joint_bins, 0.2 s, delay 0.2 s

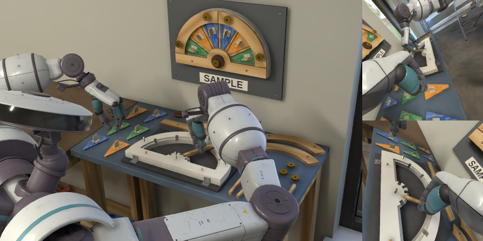R joints 116 16 -70 92 79 -75 -2, 744 176 894, 1 -9 -100, 28 96 -8, 0, tips 21 44 153, 24 70 155, 9 56 80. L joints 97 99 -54 119 123 -59 -40, 558 433 936, 6 -8 -100, -57 82 -10, 4, tips 21 -41 153, 24 -76 155, 9 -54 93. Torso joints 266. Camera -110 -924 1755, 51 72 -48, 80 -60 -5

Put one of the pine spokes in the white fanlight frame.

127 128 128 128 127 129 128 0 128 128 128 128 128 128 128 128 128 128 128 128 128 128 128 128 9 128 128 128 128 128 128 128 128 128 128
